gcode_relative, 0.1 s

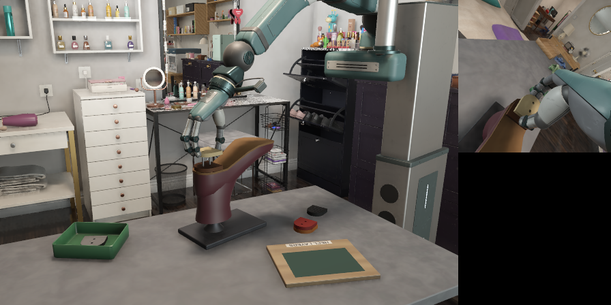R 43 746 225, 0 1 -100, -1 100 1, 50, tips 14 11 124, 21 74 125, 5 76 125. Base. Camera -704 1312 473, 73 -63 -26, -65 -76 -1

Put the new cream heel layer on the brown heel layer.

G91 G1 X0.0 Y0.2 Z-2.2 A0.0 B0.0 C0.0 S34.8
